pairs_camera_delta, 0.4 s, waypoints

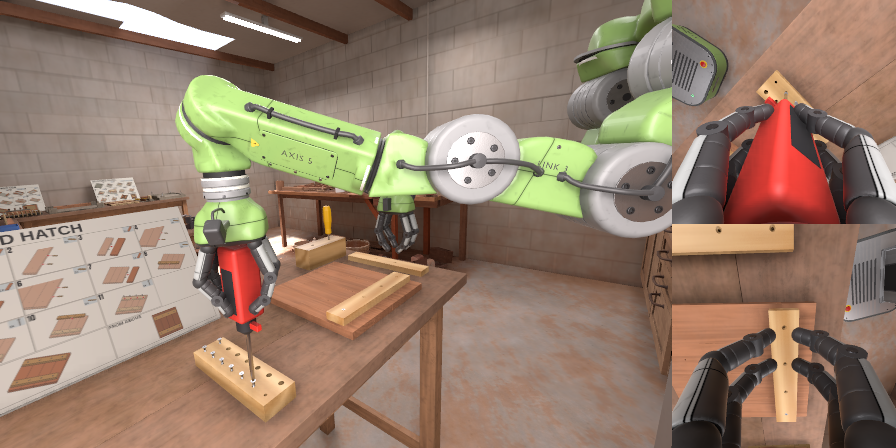R 163 58 820, 5 98 21, 75 10 -66, 15, tips 18 -16 146, 18 16 147, -18 16 147, -18 -16 147. L -133 110 439, 7 97 23, -99 9 -6, 18, tips 20 17 145, 18 -18 145, -18 -17 145, -18 18 145. Base. Camera 364, -6 -98 -21

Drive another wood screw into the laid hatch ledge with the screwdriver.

R: position x=-1 y=+0 z=+0 grip=-1 index index_x=+0 index_y=+1 index_z=+0 middle middle_x=+0 middle_y=+0 middle_z=+0 ring ring_x=+0 ring_y=+0 ring_z=+0 | L: position x=+1 y=-45 z=-4 rotation rx=-0.1 ry=+0.1 rz=-0.1 grip=-15 thumb thumb_x=-2 thumb_y=-31 thumb_z=-18 index index_x=+4 index_y=+44 index_z=-30 middle middle_x=+0 middle_y=+43 middle_z=-29 ring ring_x=+0 ring_y=-43 ring_z=-28 | base forward=+0 left=+0 turn_left=+0.0
